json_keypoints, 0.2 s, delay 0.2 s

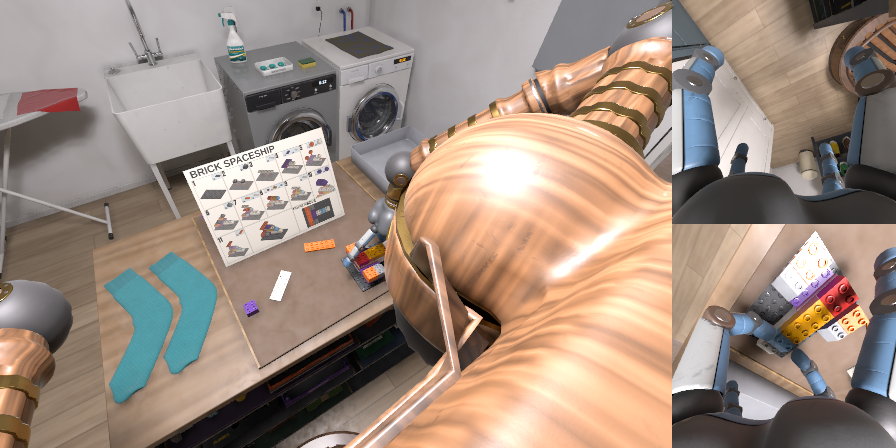R 331 -584 938, 0 0 -100, 94 -35 0, 37, tips 0 -28 163, 136 0 165, 0 29 163, -138 0 164. L 554 476 1067, 0 0 -100, 0 -100 0, 195, tips 0 110 179, 110 0 179, 0 -110 179, -110 0 179. Base. Head -50 48. Camera 86 -63 1664, 43 -50 -75, -76 -65 0
{"right": {"points": [330.6, -584.1, 1057.8, 303.8, -574.2, 937.7, 357.3, -594.3, 937.8], "thumb": [0.0, -28.0, 162.6], "index": [135.7, 0.1, 165.4], "middle": [-0.3, 28.8, 162.6], "ring": [-138.2, 0.0, 163.7]}, "left": {"points": [554.5, 475.4, 1187.2, 554.3, 367.9, 1067.0, 554.4, 583.3, 1067.3], "thumb": [0.0, 109.7, 178.8], "index": [109.8, 0.0, 178.8], "middle": [0.0, -109.8, 178.8], "ring": [-109.8, 0.0, 178.8]}, "base": [0.0, 0.0, 0.000], "head": [-0.866, 0.844]}

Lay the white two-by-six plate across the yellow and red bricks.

{"right": {"points": [346.2, -553.1, 1081.8, 317.1, -545.1, 961.8, 375.2, -561.0, 961.7], "thumb": [0.0, -29.5, 162.6], "index": [145.8, 0.1, 157.3], "middle": [-0.2, 29.9, 162.6], "ring": [-145.4, 0.0, 157.9]}, "left": {"points": [554.4, 475.5, 1187.0, 554.3, 367.9, 1067.0, 554.4, 583.3, 1067.1]}}
